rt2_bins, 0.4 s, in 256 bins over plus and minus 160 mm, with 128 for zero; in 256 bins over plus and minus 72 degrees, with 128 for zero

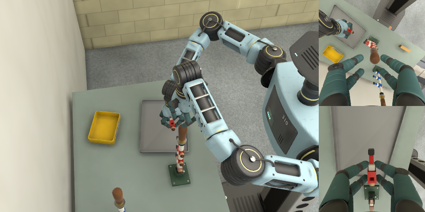R 425 -272 112, 0 0 -100, -100 1 0, 10, tips 19 -13 130, 19 13 130, -19 16 131, -19 -15 131. L 427 -81 415, 0 0 -100, -47 88 0, 36, tips 19 26 131, 19 -26 131, -19 -26 131, -19 26 131. Base. Camera 615 596 1403, -9 -60 -80, -99 17 -1

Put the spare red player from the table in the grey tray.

0 130 134 119 128 128 128 255 128 128 128 128 128 128 128 128 128 128 128 128 128 132 118 128 128 128 188 128 124 127 128 133 127 128 133 127 128 122 126 128 128 128
